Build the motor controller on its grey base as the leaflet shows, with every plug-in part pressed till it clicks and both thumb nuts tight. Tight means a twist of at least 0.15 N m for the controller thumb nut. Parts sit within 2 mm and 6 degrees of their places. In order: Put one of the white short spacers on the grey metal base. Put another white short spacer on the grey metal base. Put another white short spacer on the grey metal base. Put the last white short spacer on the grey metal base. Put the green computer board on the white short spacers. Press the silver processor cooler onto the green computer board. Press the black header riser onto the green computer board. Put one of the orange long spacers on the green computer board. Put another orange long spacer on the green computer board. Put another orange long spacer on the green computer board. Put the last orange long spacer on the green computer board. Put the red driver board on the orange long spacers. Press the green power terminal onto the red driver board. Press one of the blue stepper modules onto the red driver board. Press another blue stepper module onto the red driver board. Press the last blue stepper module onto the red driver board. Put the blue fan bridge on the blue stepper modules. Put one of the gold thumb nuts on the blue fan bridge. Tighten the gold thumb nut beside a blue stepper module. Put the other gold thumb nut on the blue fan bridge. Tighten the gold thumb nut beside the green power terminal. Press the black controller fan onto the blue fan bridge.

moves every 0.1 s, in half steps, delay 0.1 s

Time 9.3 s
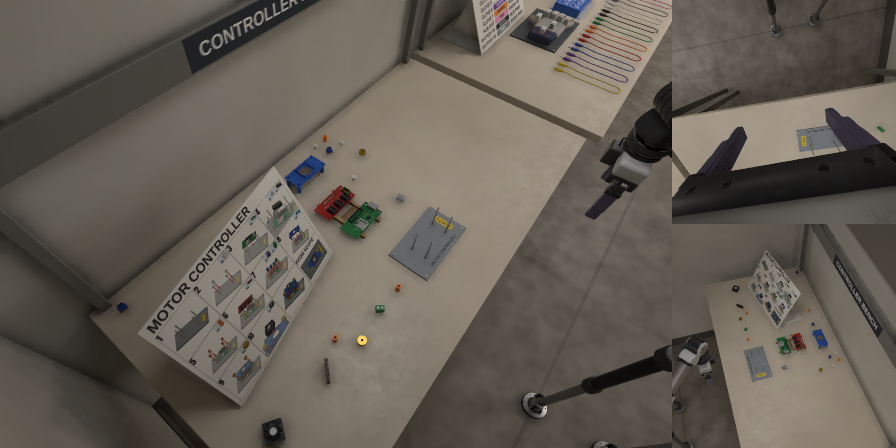C556 R636658376500600500442500419110e720636371

hold
R500494500
R500480500e500480500
R500464500e500464500
R500456500e500456500
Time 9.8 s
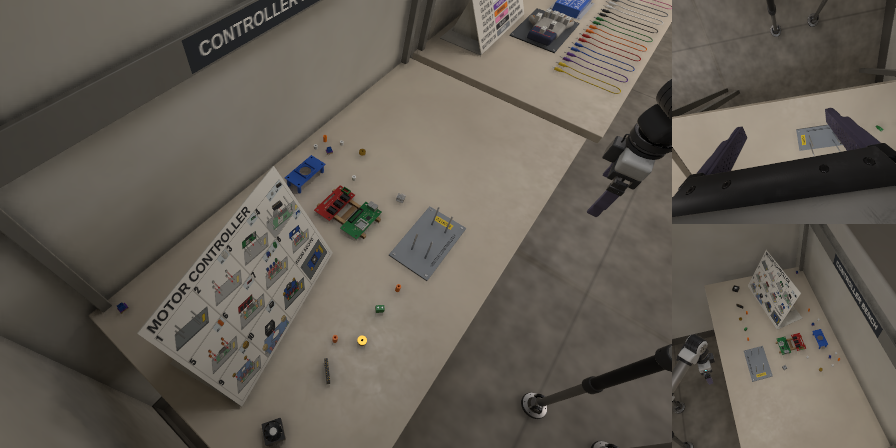C556 R636655376500600500442500419110e720634371

R500458500e500458500
R500464500e502462499
R500480500e502478499
hold
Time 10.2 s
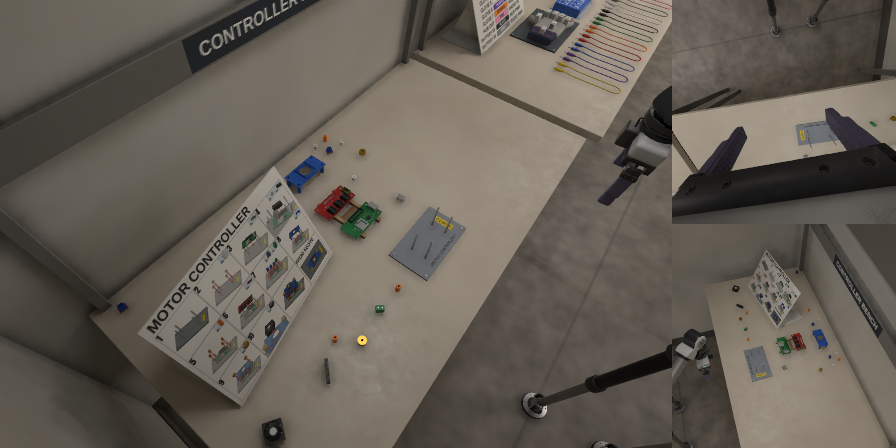C556 R636647376500600500442500419110e720625371

hold
R500500500
hold
hold
B502498500
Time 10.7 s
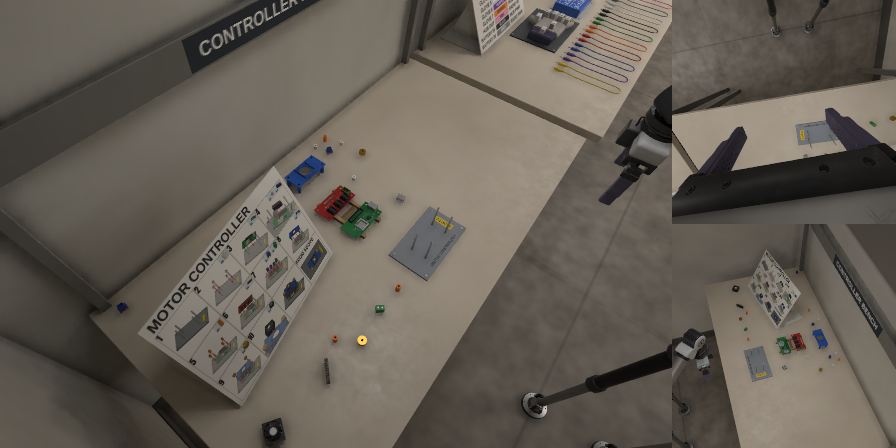C556 R636647376500600500442500419110e720624371

B505494500
B510489499
B515484498
B520480498
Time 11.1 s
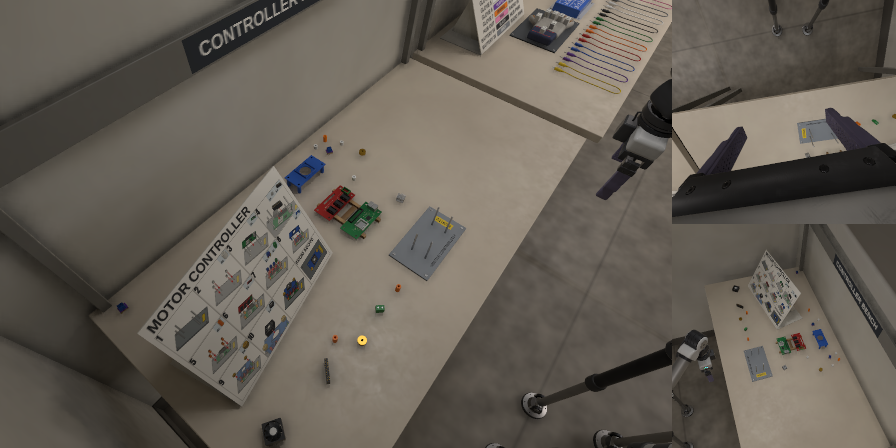C556 R636646380500600500442500419110e720624374

B524475498
B528471498
B531467497
B534464497
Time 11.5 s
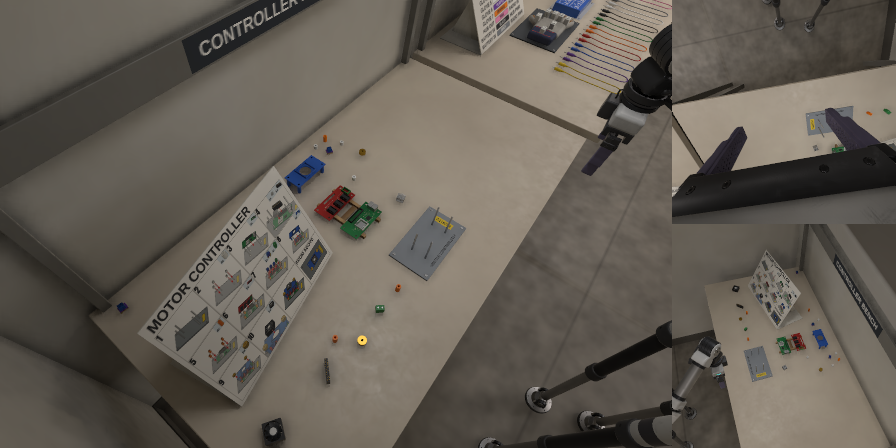C556 R634646394500600500441500419110e718624389

B537462497
B539460497
B540458496
B540457496
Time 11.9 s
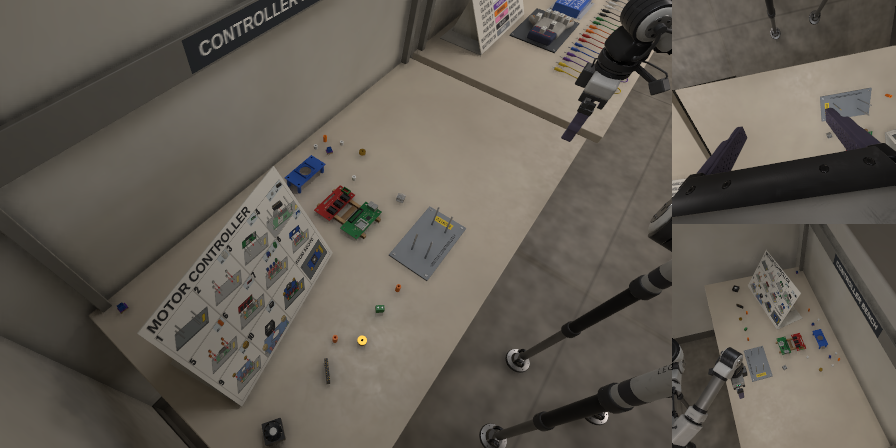C556 R632647421500600500441500420110e716624411

B540457496
B540458497
B539459497
B538461497
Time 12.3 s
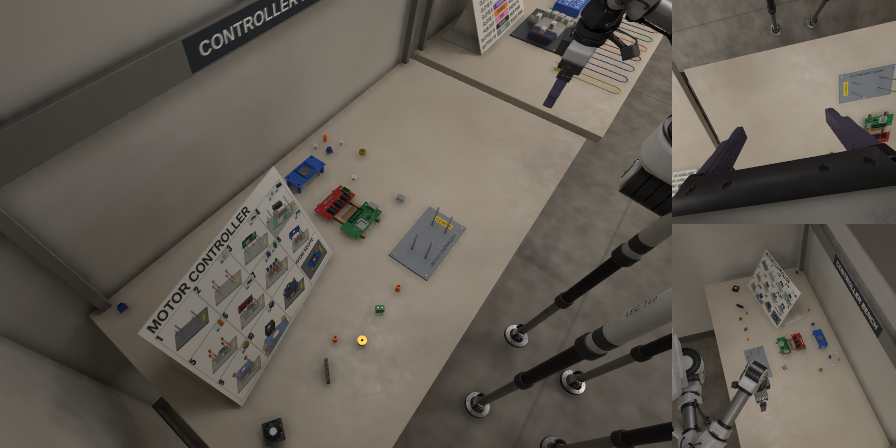C556 R630647447500600500440500420110e714624437

B535463497
B532466497
B529470497
B526473497
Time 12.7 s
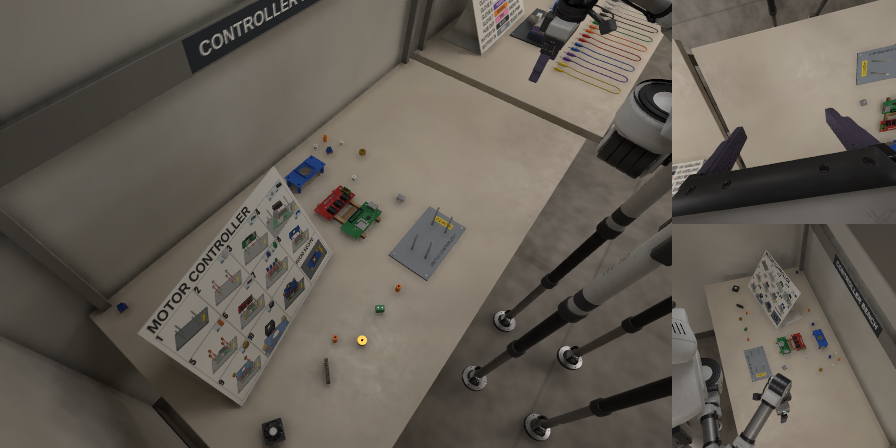C556 R629647467500600500439500421110e713624459

B522477498
B517482499
B513487499
B508492499
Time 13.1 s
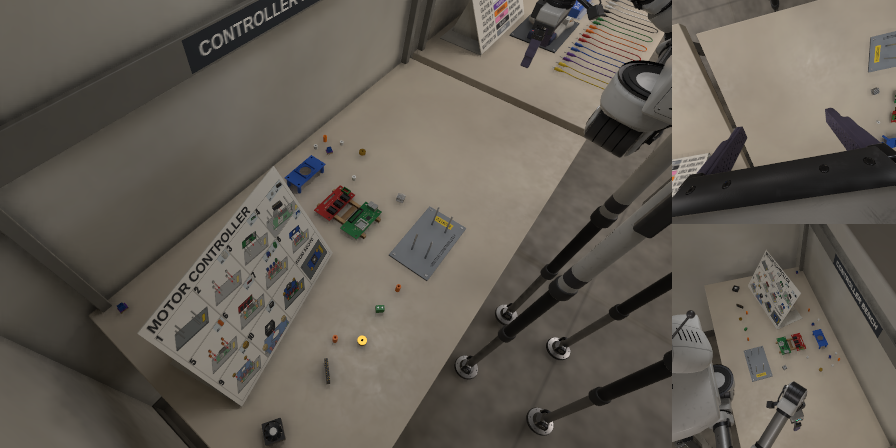C556 R628647483500600500438500421110e712624473

hold
hold
hold
R477512499500500500460e493472499
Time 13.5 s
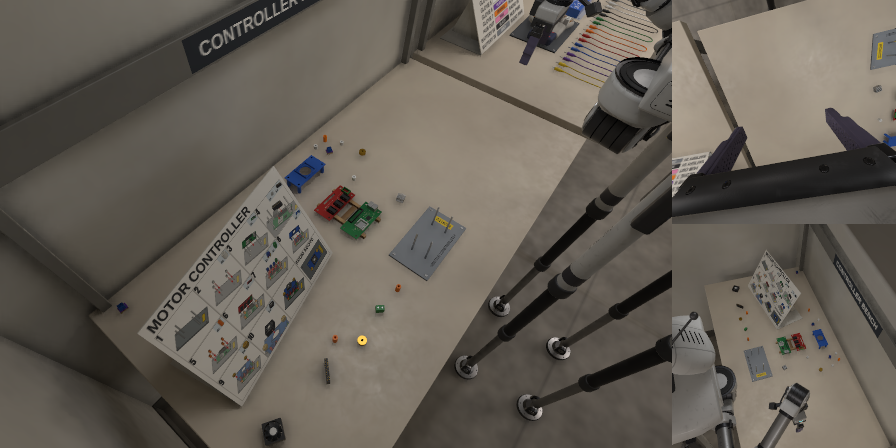C556 R628646484500600500438500421110e711624476

R451526502500500500460e483438498
R429538500500500500460e462438514
R413544500e439462538
R405548502501498502460e423482551
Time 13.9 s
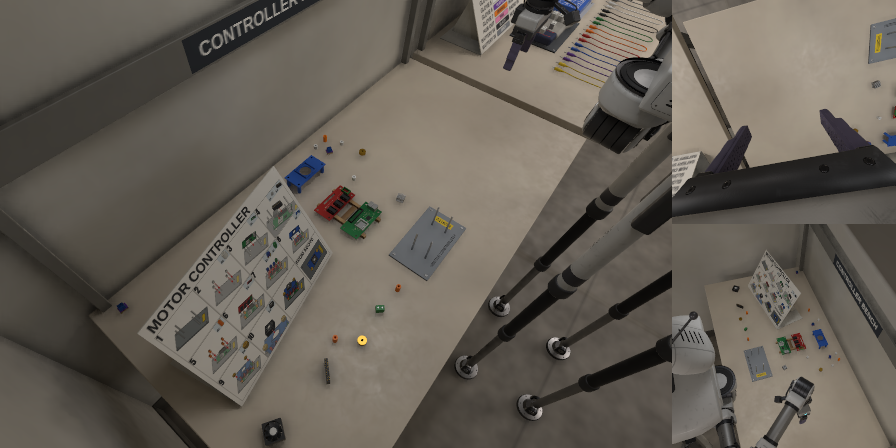C556 R616653484500600500438500421089e707615477

R405548502501498502460
R405548502501500502461
R404548500
R404548500e406528549
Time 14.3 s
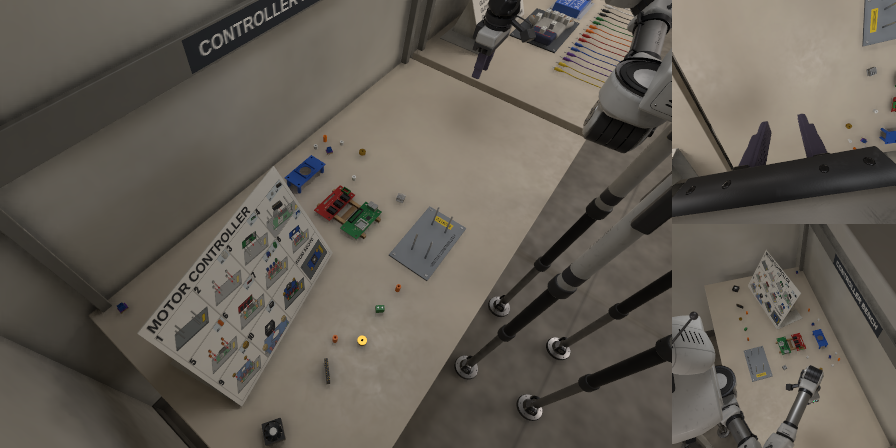C556 R596663484500600500439500421031e689612488

R404550500501498502500
R404550500
R404548500
R404548500
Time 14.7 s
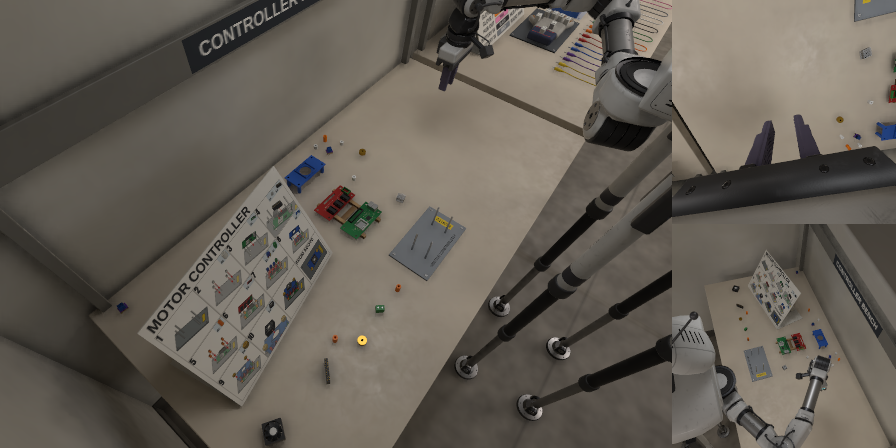C556 R576674484500600500439500421028e668617497

R404550500
R404550500
R405550502501498502500
R405550502
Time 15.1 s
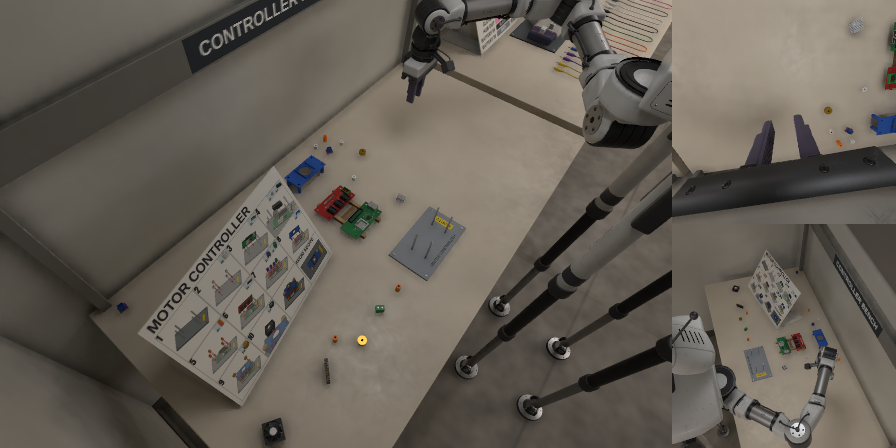C556 R558683483500600500439500421028e647622500

R402550501
R404550500
R404550500
R404550500
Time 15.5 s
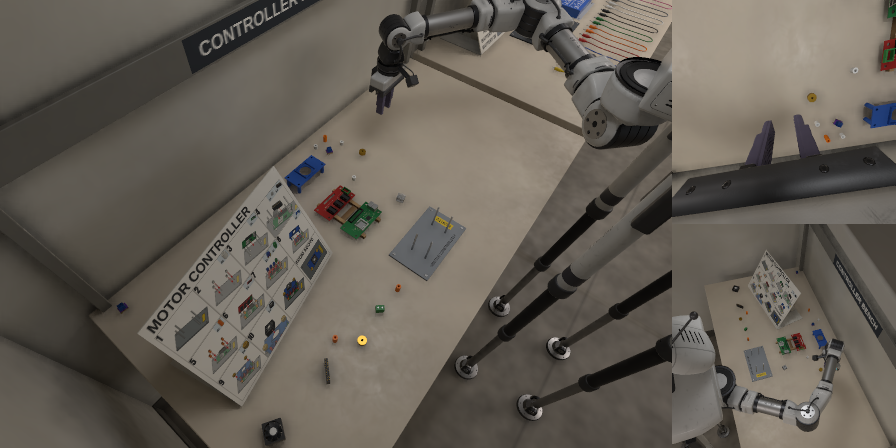C556 R537694483500600500440500420028e627629498

R407554501
R416564501
R425570500501498502500
R450564500
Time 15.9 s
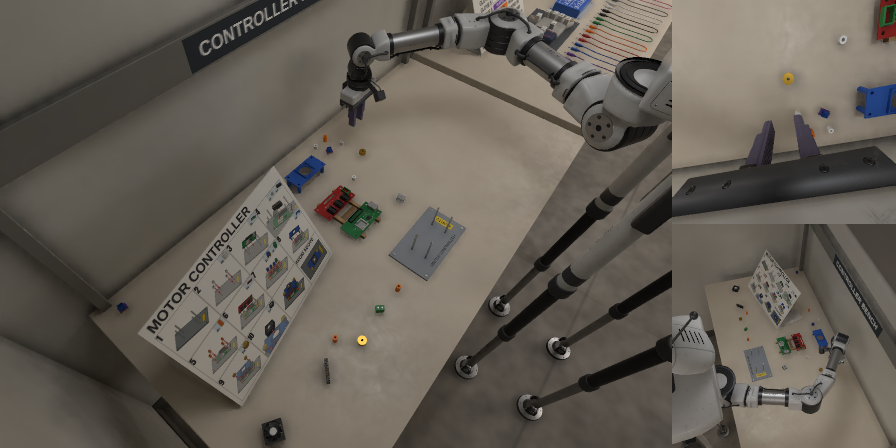C556 R518706483500600500440500420028e608637491

R477552499
R491530500
hold
hold
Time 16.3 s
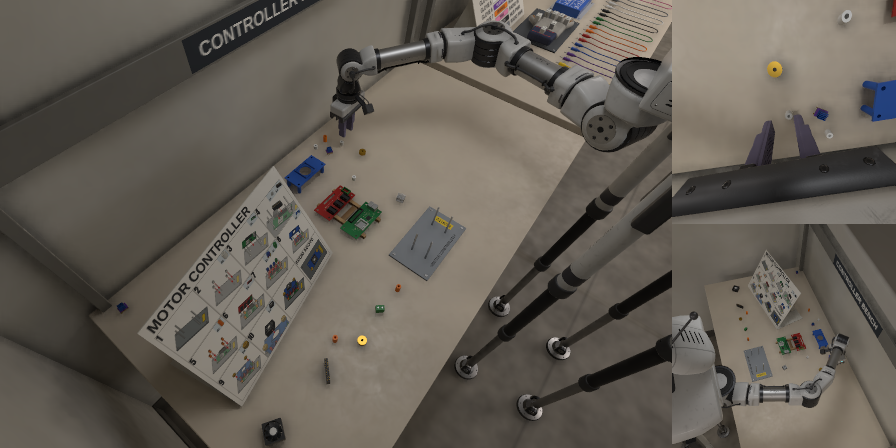C556 R510716483500600501441500420028e601643487

hold
hold
R490514499
R481528499
R484544500502498499500
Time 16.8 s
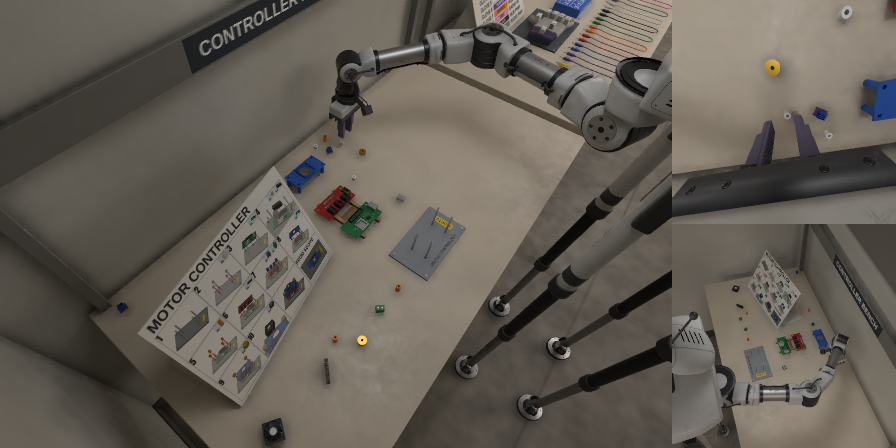C556 R509718483499600501441500420028e600644486

R494550501
R500542500
R500528500
R500512500
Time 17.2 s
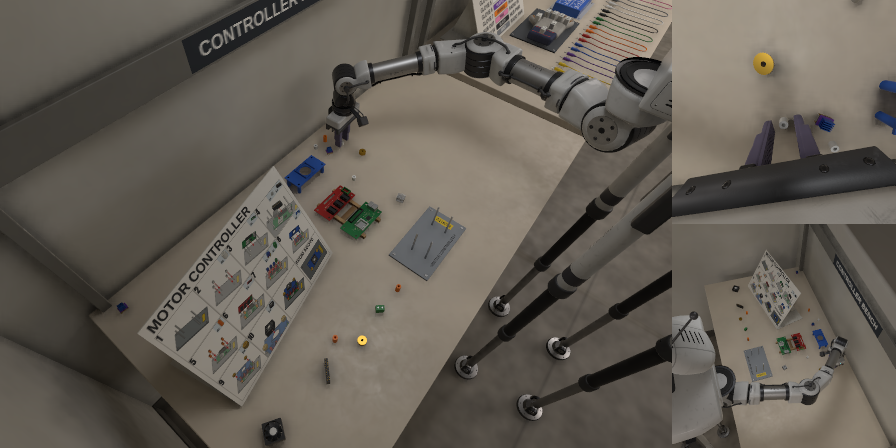C556 R508727483500600501441501419028e597649484

hold
hold
R500500500500500500472
hold
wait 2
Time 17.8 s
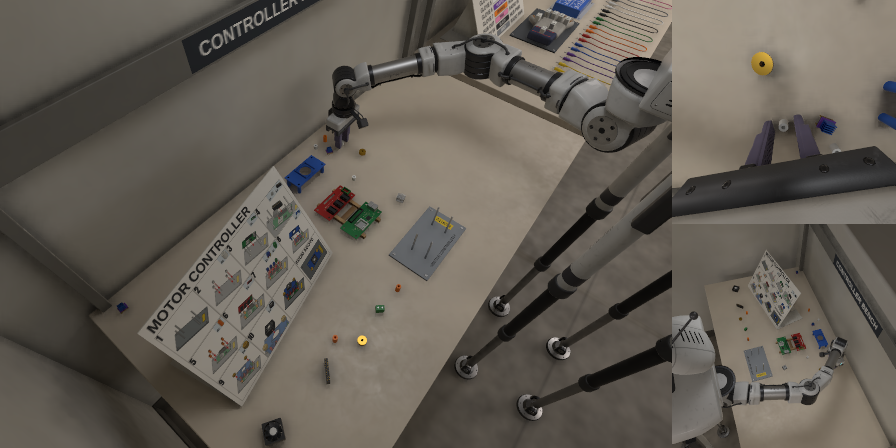C556 R508729483500600502441501419028e597650483

hold
hold
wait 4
R501500502
hold
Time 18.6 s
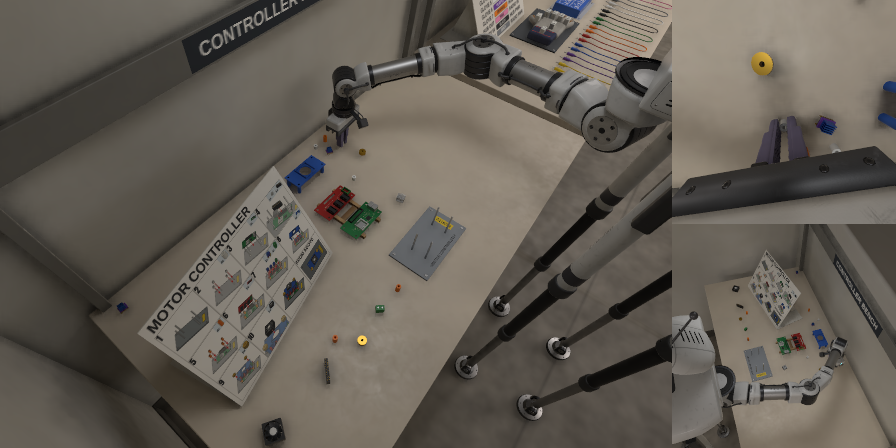C556 R508729483500600502441501419011e597650483

hold
R498500501
hold
R500496500
R503472496
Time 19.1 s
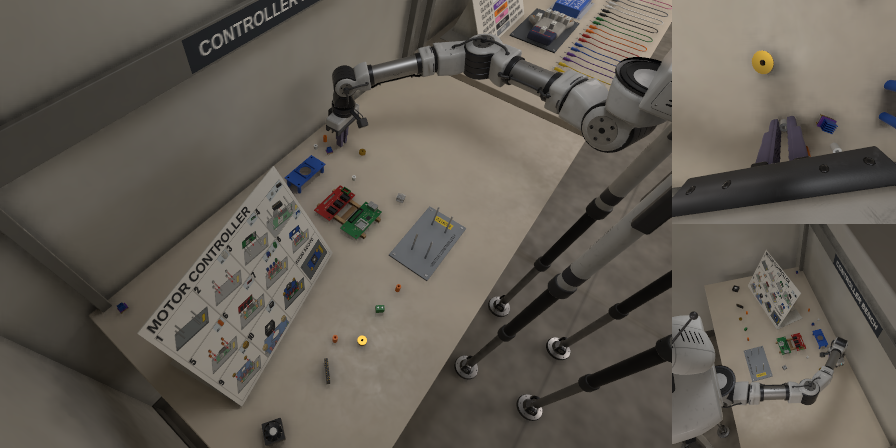C556 R508729483500600502441501419011e597650483

R507448487
R519438460
R533442432
R544456414499502498500
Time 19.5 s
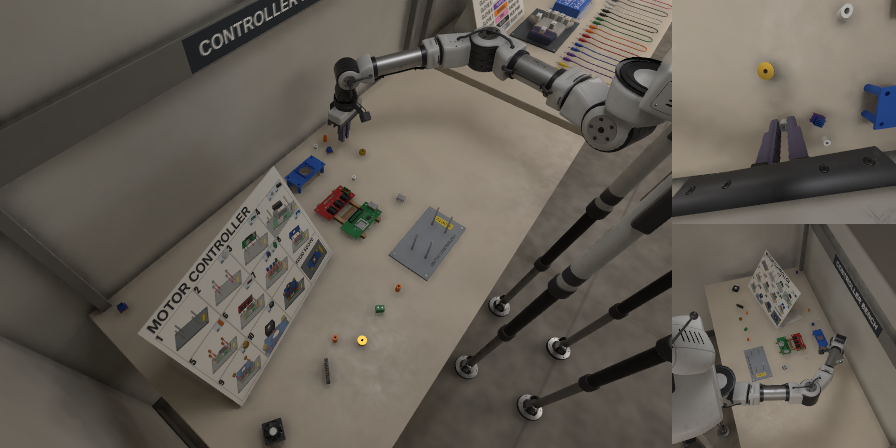C556 R510719479499600502441501419011e600644486

R548470405
R549478402
R549480402498502501500
R548482401
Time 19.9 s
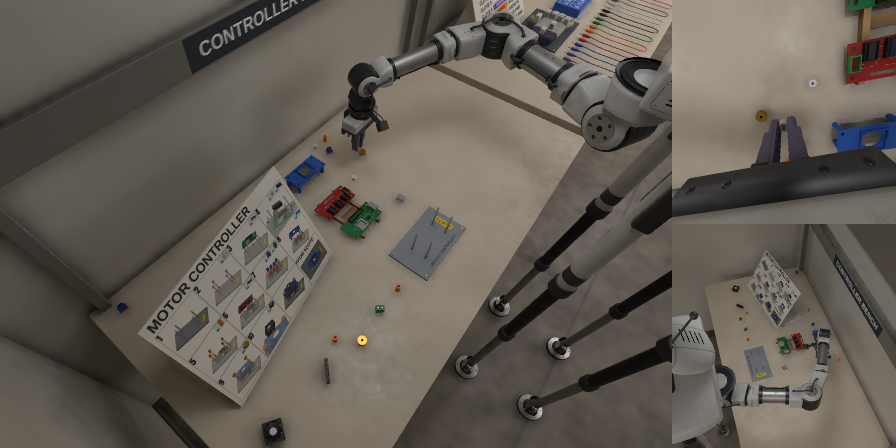C556 R519712462500600502441501420011e605638489

R548482401
R548482401e493490495
R548482401e486492492
R549480402499502498500e480496488
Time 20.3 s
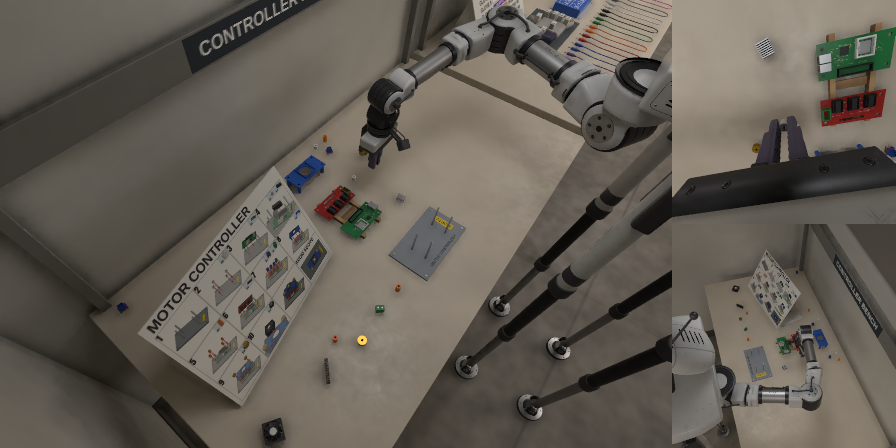C556 R531708438499600501440500420011e606635490

R549480402e476488486
R548484401e469492481
R546482402e465492478
R547480403498502501500
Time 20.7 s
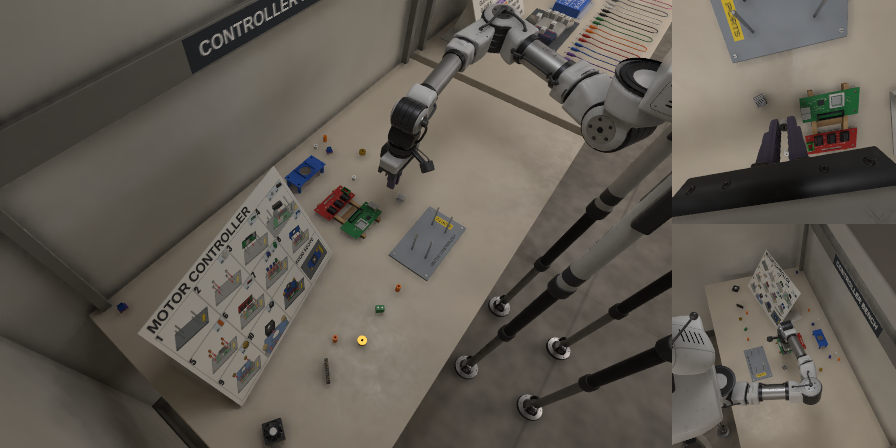C556 R541704420499600501439500421011e600633486

R549480402
R549482402
R547484403
R547494406499502498500
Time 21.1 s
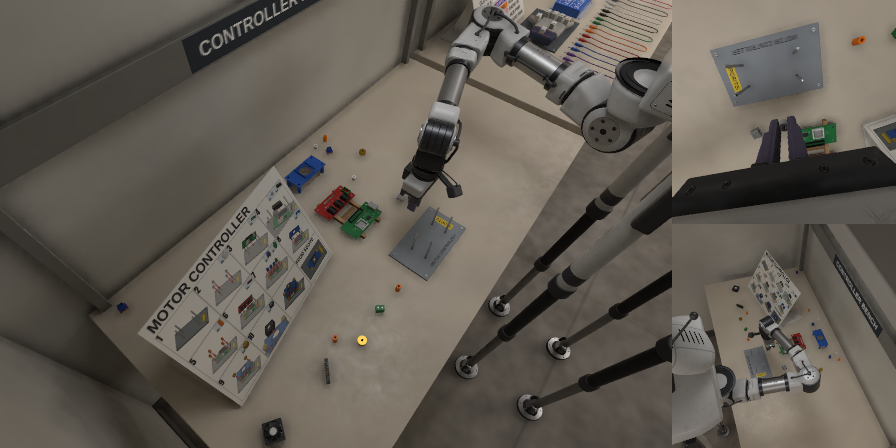C556 R552700398498600501438499421011e591630478

R543506412
R531526440
R514540472
R504530491
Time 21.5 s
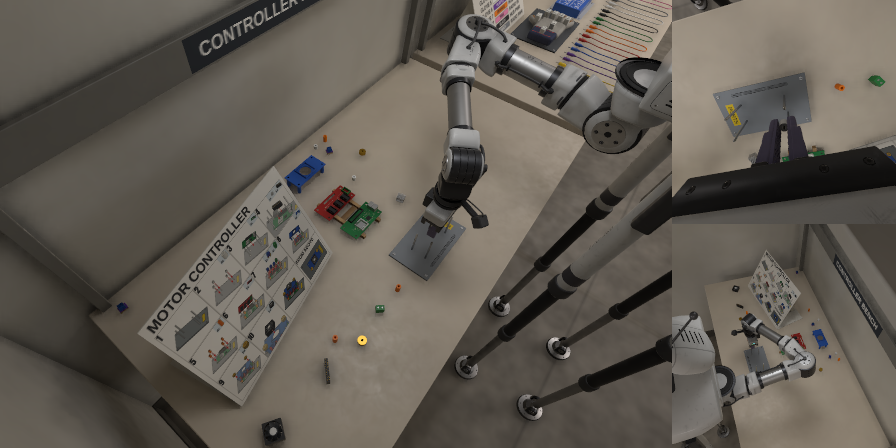C556 R562700379499600501438500422011e580630467

hold
hold
hold
hold
R501508502
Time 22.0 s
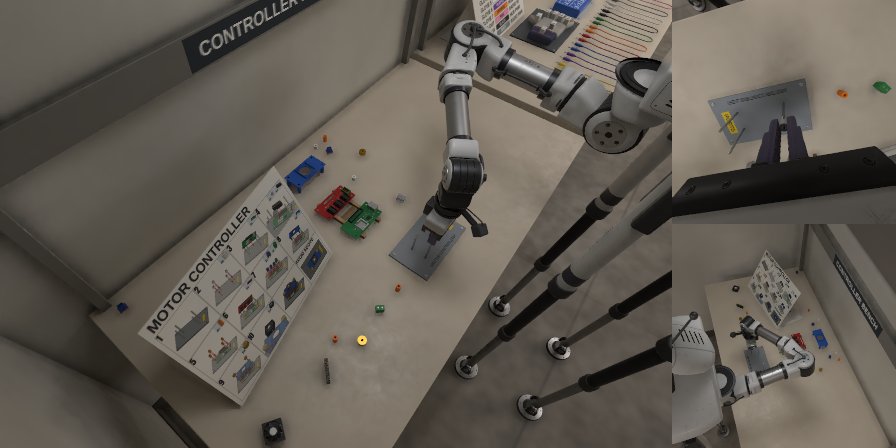C556 R563705377499600500438500422011e579633466

R501514502498500501500
R501516502
R501512502
R500512500
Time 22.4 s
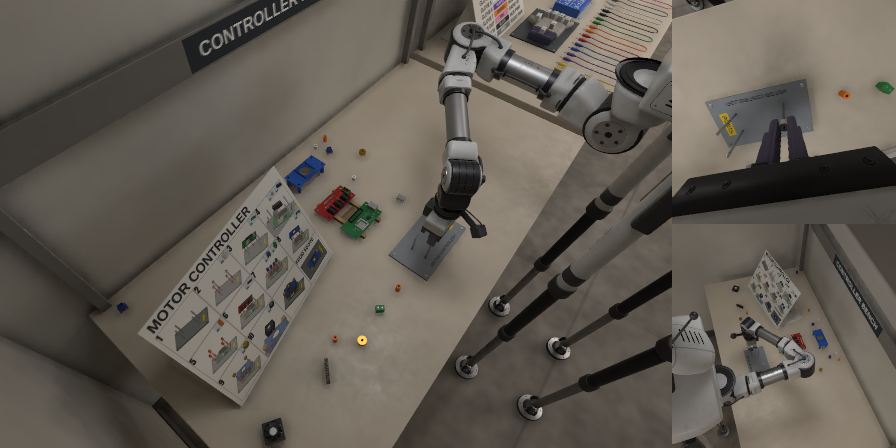C556 R563707377499600499438499422011e579634466

R500512500
R500508500
hold
hold
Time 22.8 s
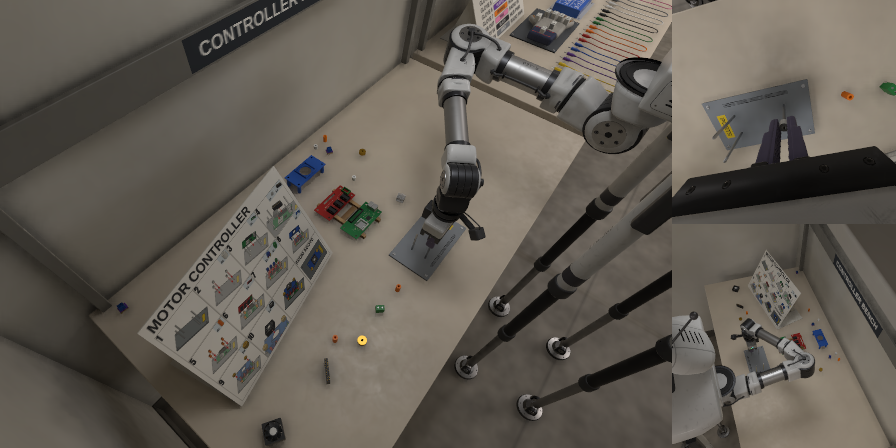C556 R563709377499600500438499422011e579635466

R500530500
R500558500
R500570500
R500566500
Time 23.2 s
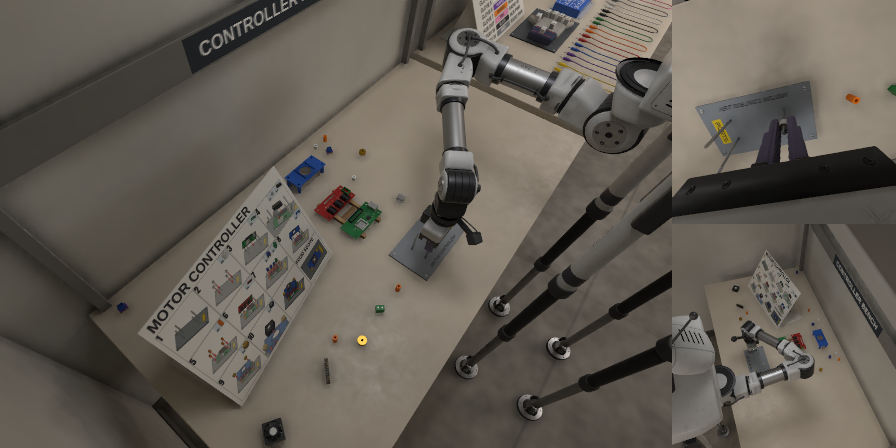C556 R563716377499600500438499422011e578638466

R500548500
R500528500
R500516500
R500508500
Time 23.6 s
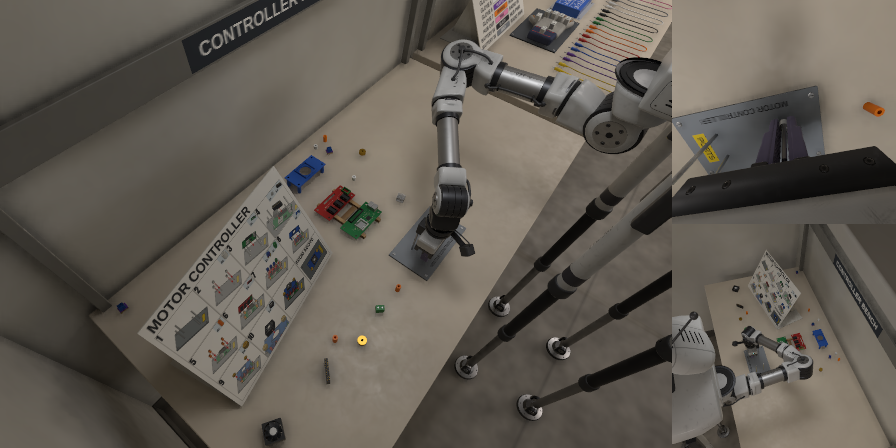C556 R563727377499600500438499422011e577644465

hold
hold
R500502500500500500510
R500502500500500500508
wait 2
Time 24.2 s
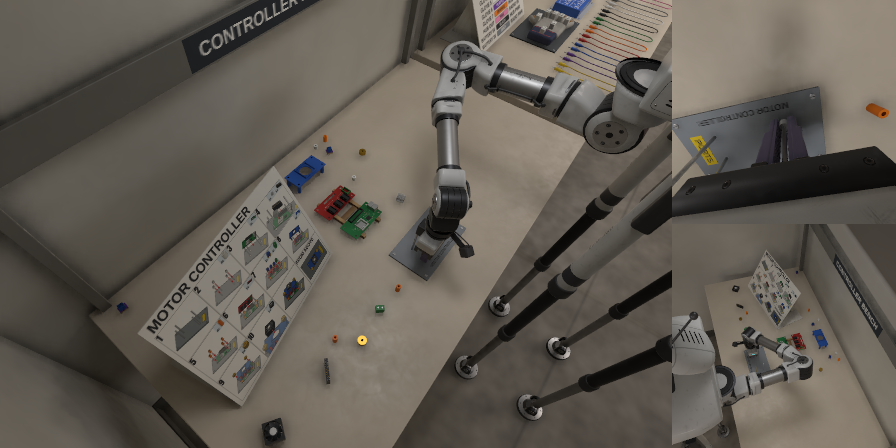C556 R563727377499600500438499422011e577644464

hold
hold
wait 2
R500472500
R500440500e505472509
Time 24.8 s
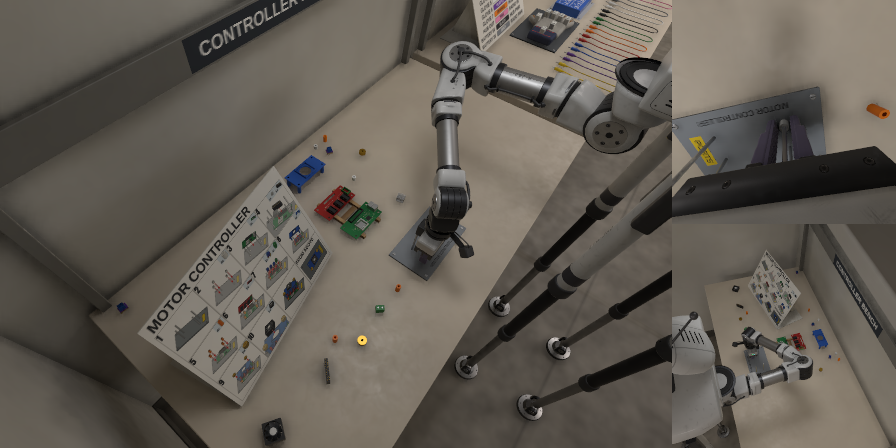C556 R563727377499600500438499422019e577644464

R500414500
R499402503500500500509
R490400515
R478412530503500501500
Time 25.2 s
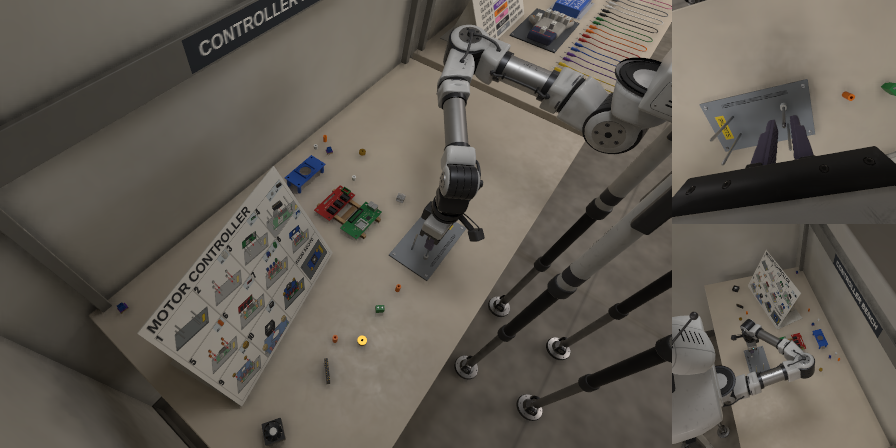C556 R563708378498600499438498422019e579636466

R458448557504500503500
R442486577504498503500
R434506588e543508545
R435510590502500504500e542508539
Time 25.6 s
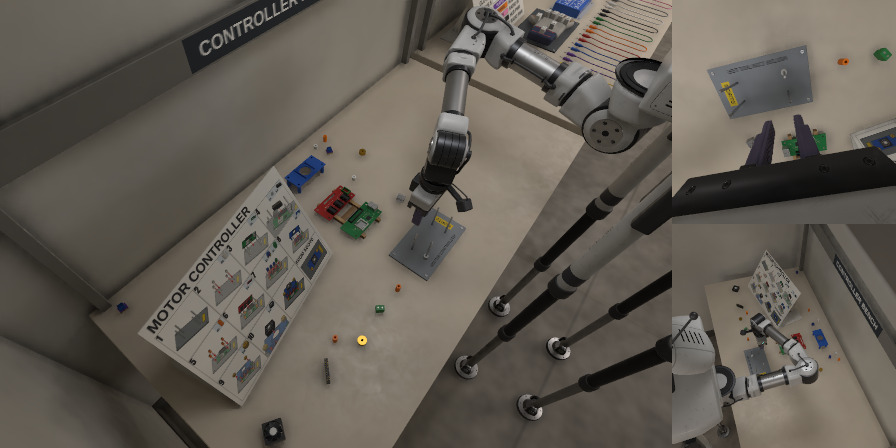C556 R553699391497600501439499421028e586628474

R435510590503500505500e535508531
R434510588505498504500
R434510588504498503500
R435512590504500503500
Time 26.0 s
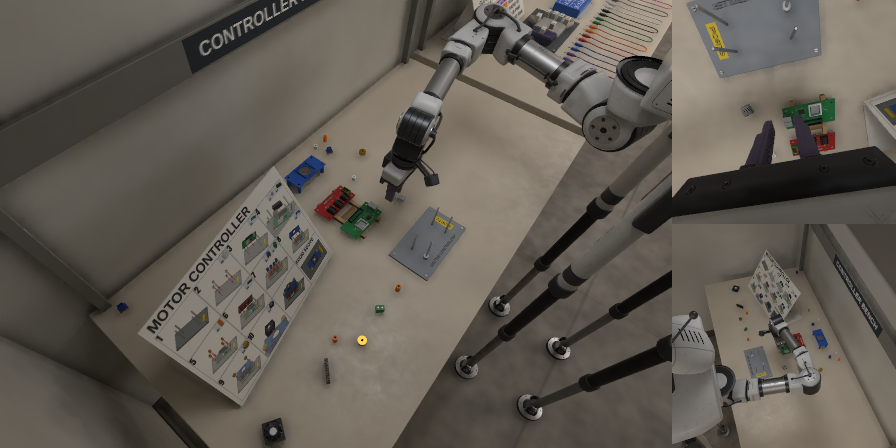C556 R538701410494600503439499421028e594630481

R435510590503500505500
R436510587503498505500
R436510587505498504500
R434510588
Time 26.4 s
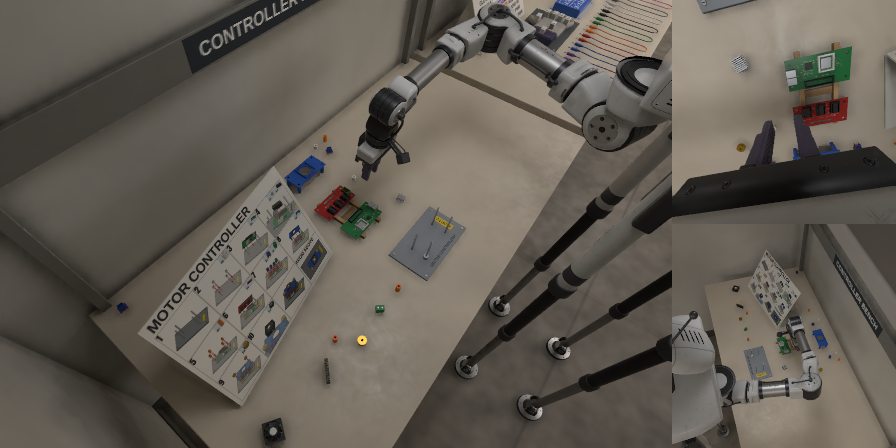C556 R523703430492600505440499420028e598631484

R434510588502500504500
R436510587503500505500
R436510587505500504500
R434510588505498504500
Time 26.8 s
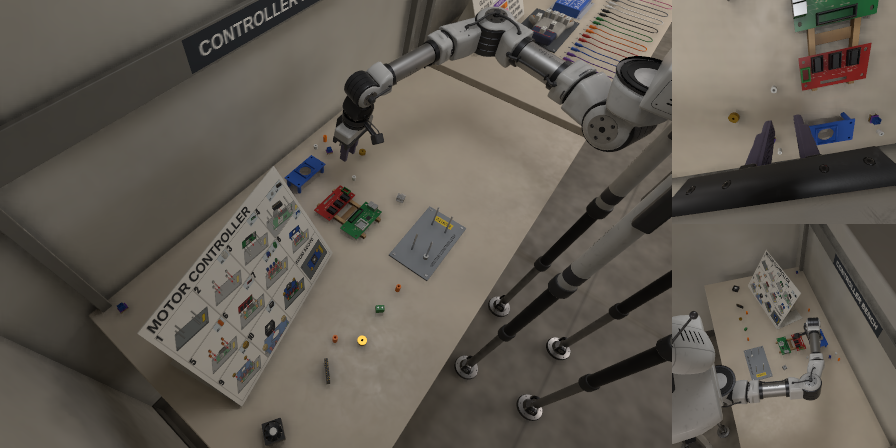C556 R509705449490599507440499420028e597634484

R434510588503498505500
R433514587503500505500
R437524585505500504500
R441536576505498504500
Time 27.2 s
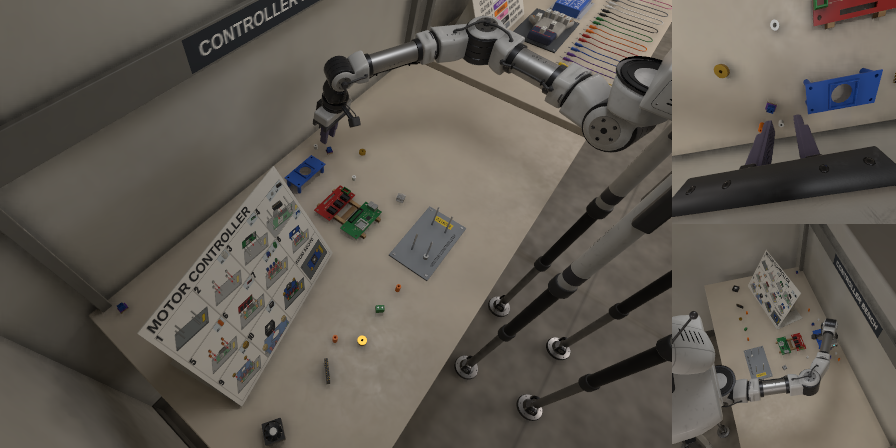C556 R494708468487599509441499420028e592637480

R460546552
R478546526502500504500
R490528508
hold
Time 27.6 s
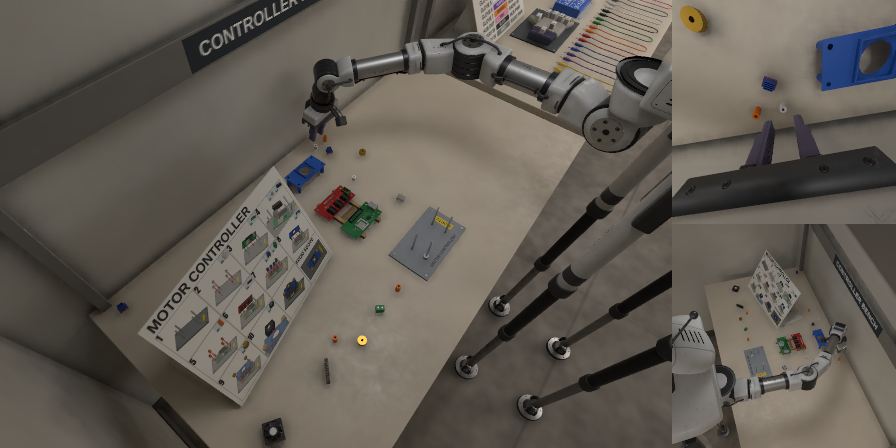C556 R487717478485598510441500419028e586644474

hold
hold
hold
R500526500501500502500
R500550500
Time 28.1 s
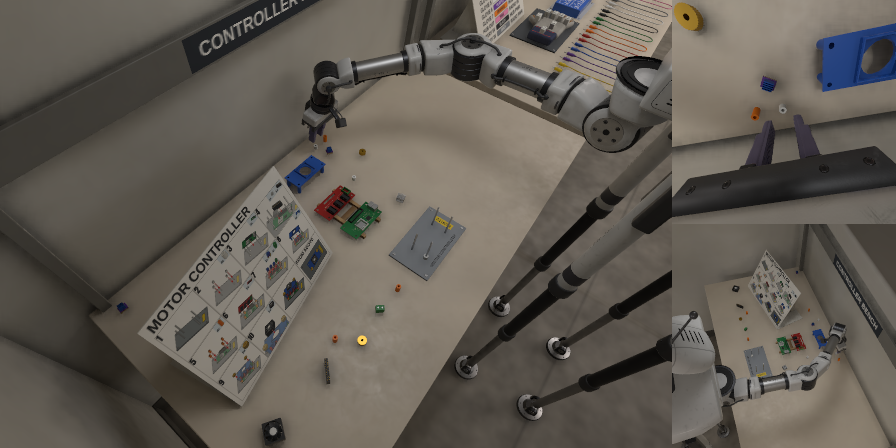C556 R487717478485598511441500419028e586645474

R499554498
R499540498
R500520500
hold
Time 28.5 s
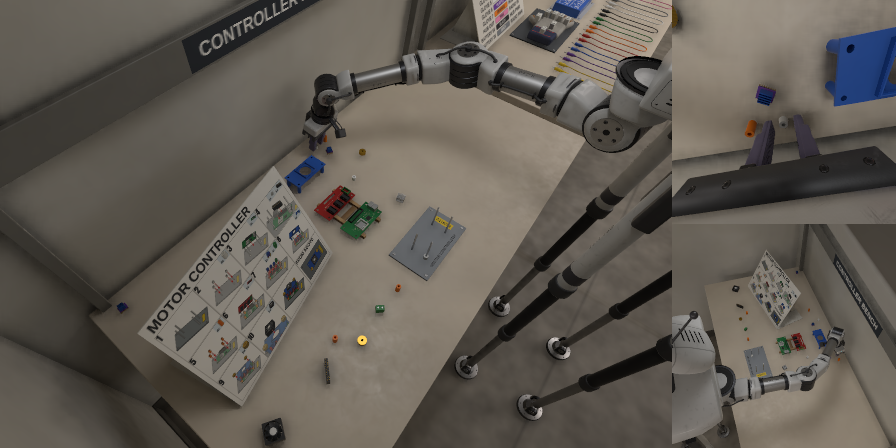C556 R487727478484598511441500419028e585650473

R500500500
R500500500500500500472
hold
hold
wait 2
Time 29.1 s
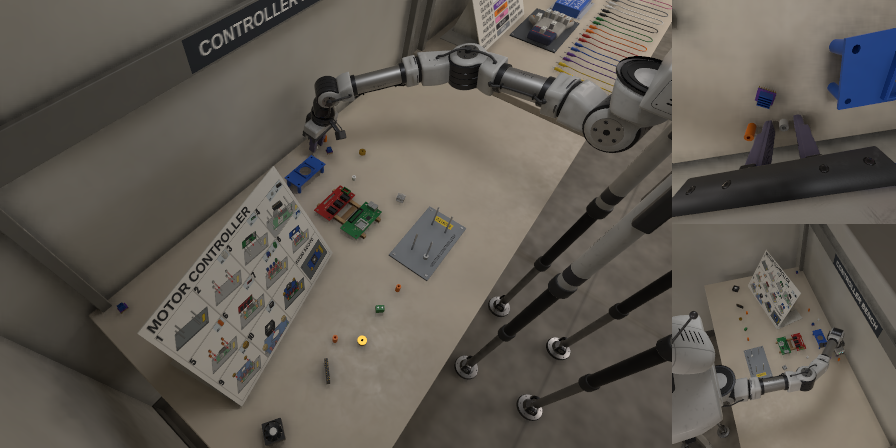C556 R487728478484598511441500419024e585650473

hold
hold
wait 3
R501476497500502500500
R507450492500506500500
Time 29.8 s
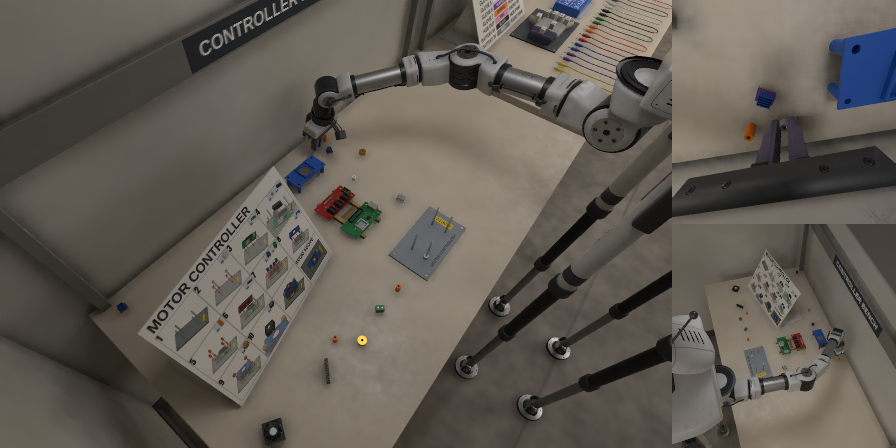C556 R487728478484598511441500419011e585650473

R529438475500516500500
R553442455500524500500e541460541
R566456441499526498500e544468539
R574468435499526498500
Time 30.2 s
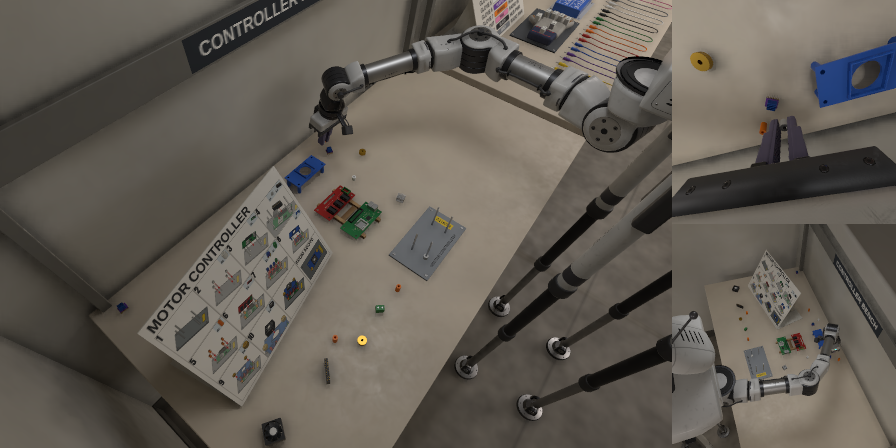C556 R495715471485598514431499428011e591642479

R576478431499526498500
R578480430499526498500
R578482430499528498500
R578482430497528499500
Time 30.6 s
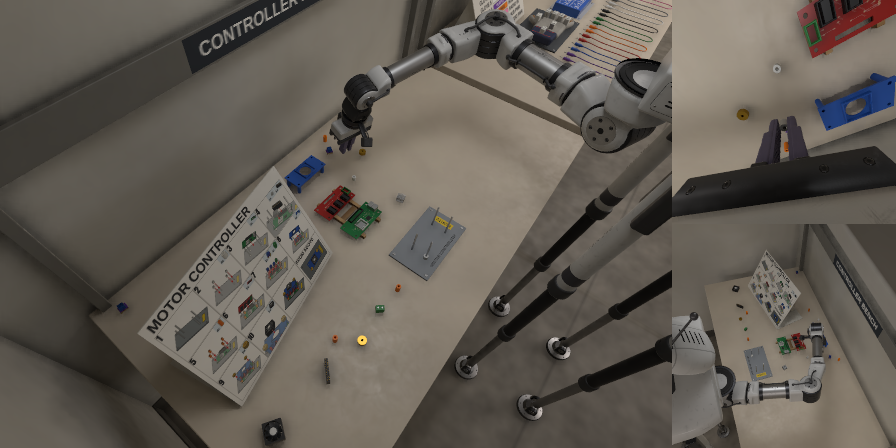C556 R512710456488598516418499442011e599636485

R576482431497526499500
R578482430499526498500
R577482428499526498500e506492503
R575482429499528498500
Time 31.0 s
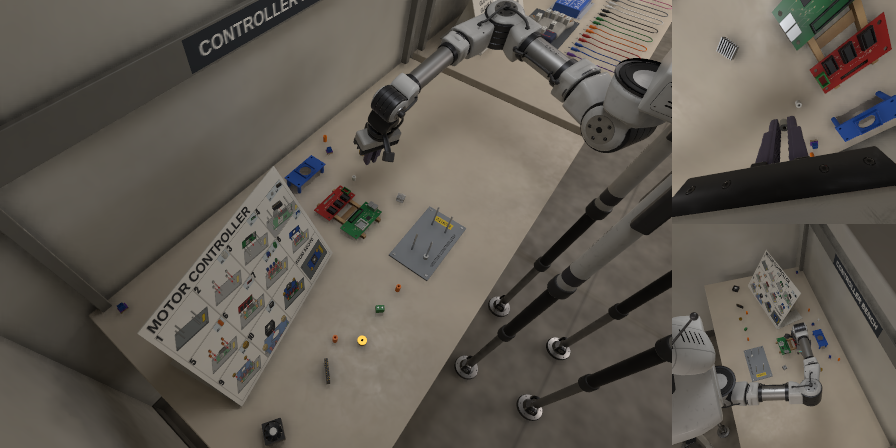C556 R529706441491598517408499460011e603631488

R576482431499528498500
R578482430499526498500
R577482428497526499500
R575482429499526498500
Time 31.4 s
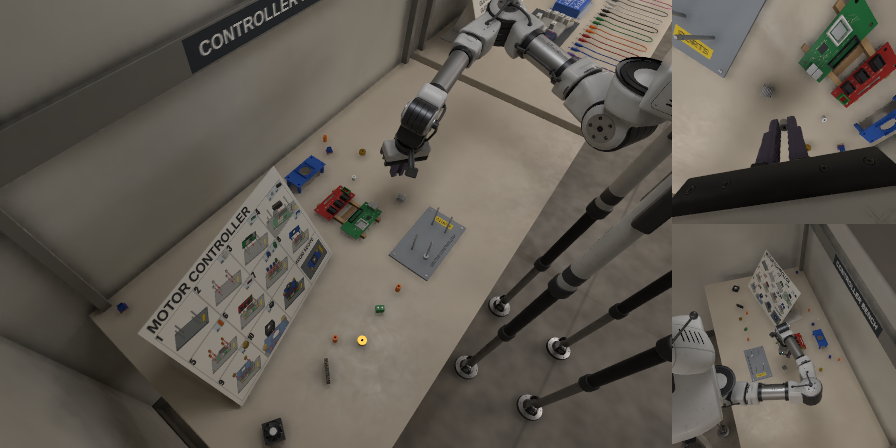C556 R546702426495598518402499479011e603629488

R575482429499526498500
R575482429500528500500
R574494432500528500500
R568512437499526498500
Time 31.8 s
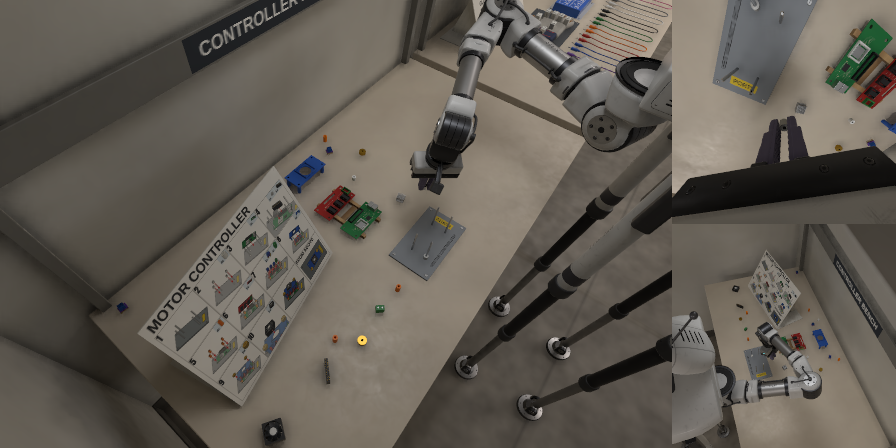C556 R563698411498598519400498499011e599626484

R545530457497522499500
R521538480497518499500
R506526494500510500500
hold
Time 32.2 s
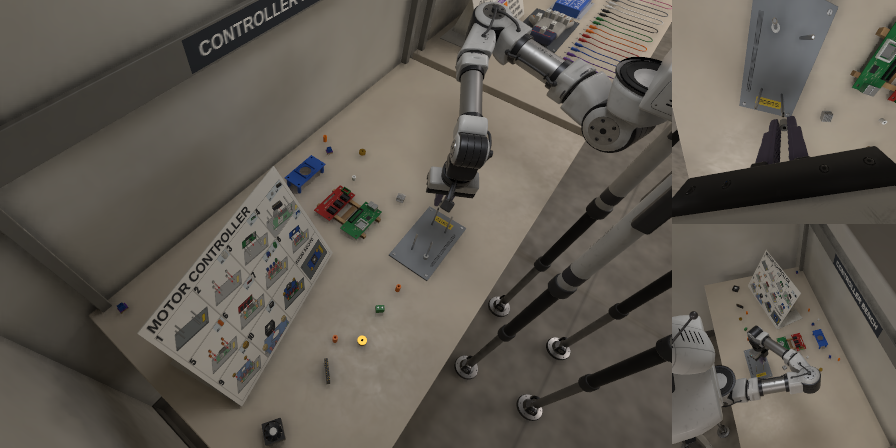C556 R571704404501598518401499515011e593629480

R500500500500500500500
hold
hold
R500508500
